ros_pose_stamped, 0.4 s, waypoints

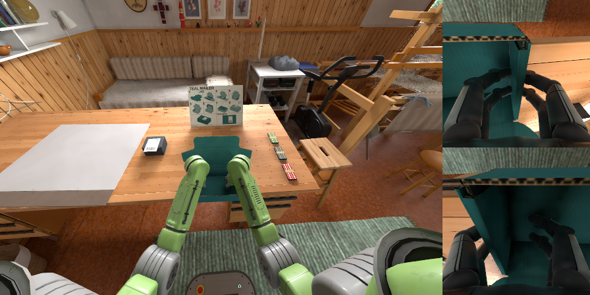R 525 -113 880, 29 -6 -96, 1 100 -6, 43, tips 18 -31 146, 18 28 146, -18 31 146, -18 -32 147. L 524 105 895, 30 16 -94, 1 98 17, 4, tips 19 6 144, 18 -14 142, -18 -13 143, -18 7 144. Base. Head -4 45. Camera 107 -3 1573, 71 -5 -70, -7 -100 0
right_pose: {position: {x: 0.5246, y: -0.1128, z: 0.8799}, orientation: {x: 0.002, y: 0.989, z: -0.031, w: 0.144}}
right_gripper: {position: 0.0431}
right_thumb: {thumb_x: 0.0185, thumb_y: -0.0314, thumb_z: 0.1463}
right_index: {index_x: 0.0184, index_y: 0.0277, index_z: 0.1463}
right_middle: {middle_x: -0.0184, middle_y: 0.0306, middle_z: 0.1461}
right_ring: {ring_x: -0.0184, ring_y: -0.0320, ring_z: 0.1466}
left_pose: {position: {x: 0.5240, y: 0.1047, z: 0.8947}, orientation: {x: 0.016, y: 0.985, z: 0.086, w: 0.148}}
left_gripper: {position: 0.0038}
left_thumb: {thumb_x: 0.0188, thumb_y: 0.0058, thumb_z: 0.1442}
left_index: {index_x: 0.0184, index_y: -0.0140, index_z: 0.1423}
left_middle: {middle_x: -0.0184, middle_y: -0.0131, middle_z: 0.1435}
left_ring: {ring_x: -0.0184, ring_y: 0.0070, ring_z: 0.1444}
base: {forward: 0.0000, left: 0.0000, turn_left: 0.000}
head: {pan: -0.069, tilt: 0.785}

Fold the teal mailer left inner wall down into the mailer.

right_pose: {position: {x: 0.5212, y: -0.1174, z: 0.8655}, orientation: {x: -0.004, y: 0.989, z: -0.048, w: 0.139}}
right_gripper: {position: 0.0245}
right_thumb: {thumb_x: 0.0185, thumb_y: -0.0294, thumb_z: 0.1459}
right_index: {index_x: 0.0184, index_y: 0.0197, index_z: 0.1464}
right_middle: {middle_x: -0.0184, middle_y: 0.0304, middle_z: 0.1462}
right_ring: {ring_x: -0.0184, ring_y: -0.0277, ring_z: 0.1459}
left_pose: {position: {x: 0.5224, y: 0.1033, z: 0.8776}, orientation: {x: 0.024, y: 0.981, z: 0.135, w: 0.139}}
left_gripper: {position: 0.0000}
left_thumb: {thumb_x: 0.0188, thumb_y: -0.0023, thumb_z: 0.1404}
left_index: {index_x: 0.0184, index_y: -0.0068, index_z: 0.1407}
left_middle: {middle_x: -0.0184, middle_y: -0.0018, middle_z: 0.1402}
left_ring: {ring_x: -0.0184, ring_y: -0.0074, ring_z: 0.1377}
base: {forward: 0.0001, left: 0.0004, turn_left: 0.000}
head: {pan: -0.062, tilt: 0.782}
